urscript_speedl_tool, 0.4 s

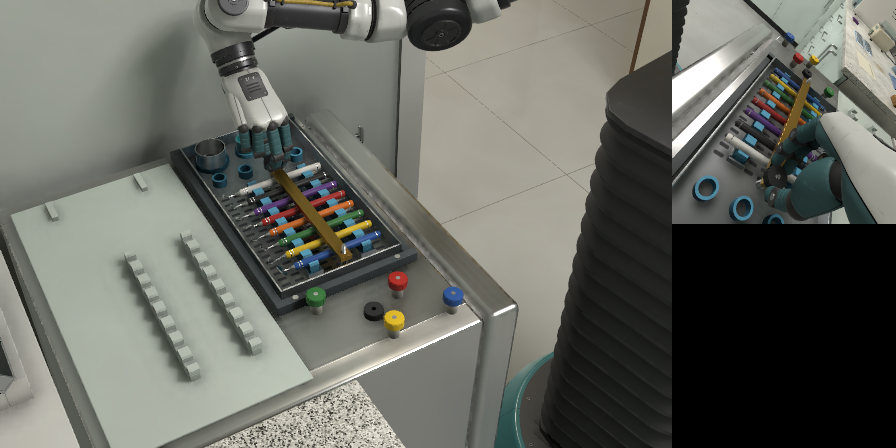R -110 847 1106, 2 100 -4, 49 -5 -87, 20, tips 15 27 126, 24 63 126, 6 62 126, -10 40 66, -21 39 60. Base. Camera 901, -1 67 75, 100 1 0

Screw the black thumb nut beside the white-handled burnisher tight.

speedl(in_tool([0.001, -0.002, 0.002, 0.01, -0.01, 0.62]), a=5)
rq_move(249)
set_thumb([0.005, 0.052, -0.017])
set_index([-0.002, -0.012, -0.007])
set_middle([0.000, -0.014, -0.010])
set_ring([0.000, 0.000, -0.008])
set_little([0.001, 0.000, -0.006])
set_base([0.000, 0.000, 0.000])
